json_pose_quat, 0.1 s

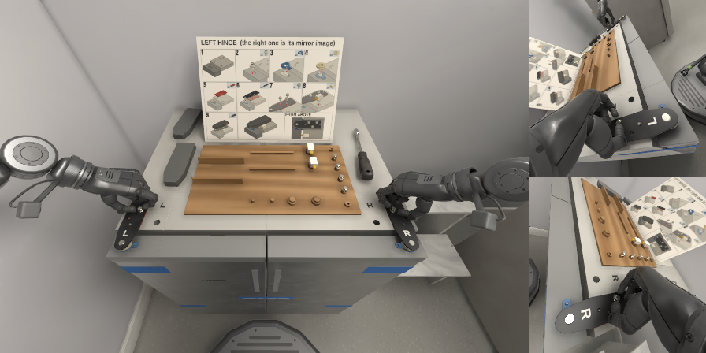R 413 -320 6, 1 3 -100, 64 77 3, 8, tips 18 31 106, 18 63 108, 7 44 74, -9 40 66, -21 39 59. L 414 309 8, 1 -4 -100, -25 97 -4, 6, tips 18 -31 106, 18 -62 108, 6 -43 74, -10 -40 65, -21 -40 59. Base. Head 0 43. Camera 127 0 467, 65 0 -76, 0 -100 0
{"right": {"position": [0.413, -0.320, 0.006], "rotation": [0.001, 0.340, 0.940, 0.017], "gripper": 0.008, "thumb": [0.018, 0.031, 0.106], "index": [0.018, 0.063, 0.108], "middle": [0.007, 0.044, 0.074], "ring": [-0.009, 0.040, 0.066], "little": [-0.021, 0.039, 0.059]}, "left": {"position": [0.414, 0.309, 0.008], "rotation": [0.000, -0.128, 0.992, -0.020], "gripper": 0.006, "thumb": [0.018, -0.031, 0.106], "index": [0.018, -0.062, 0.108], "middle": [0.006, -0.043, 0.074], "ring": [-0.010, -0.040, 0.065], "little": [-0.021, -0.040, 0.059]}, "base": [0.000, 0.000, 0.000], "head": [0.001, 0.751]}

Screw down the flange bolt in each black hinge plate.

{"right": {"position": [0.413, -0.318, 0.007], "rotation": [-0.002, 0.171, 0.985, 0.019], "middle": [0.007, 0.043, 0.074], "ring": [-0.010, 0.040, 0.065]}, "left": {"position": [0.414, 0.310, 0.008], "rotation": [0.004, -0.294, 0.956, -0.019], "gripper": 0.007, "thumb": [0.017, -0.031, 0.106], "ring": [-0.010, -0.041, 0.066], "little": [-0.021, -0.039, 0.059]}, "base": [0.000, 0.000, -0.001]}
